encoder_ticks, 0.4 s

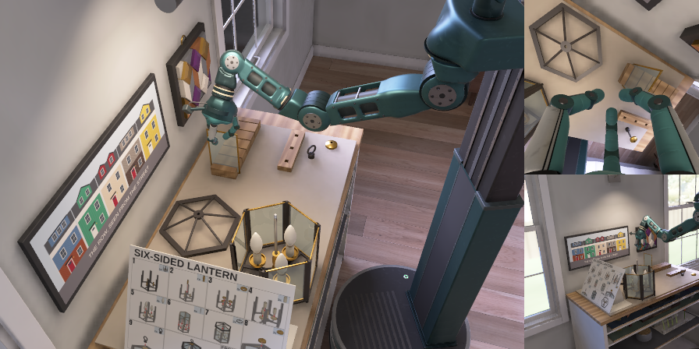R joints 25 56 66 37 -108 103, 631 -205 1104, 13 -15 -98, -43 -90 8, 26, tips 0 -21 153, 18 11 153, -19 11 153. Torso joints 753. Base. Camera 580 963 2116, -4 -70 -71, -100 9 -3
2337,2688,2797,2472,821,3215,26,0,-21,153,18,11,153,-19,11,153,753,0,0,2048

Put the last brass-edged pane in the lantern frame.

2459,2722,2666,2538,879,3015,26,0,-21,153,19,10,153,-19,11,152,753,0,0,2048
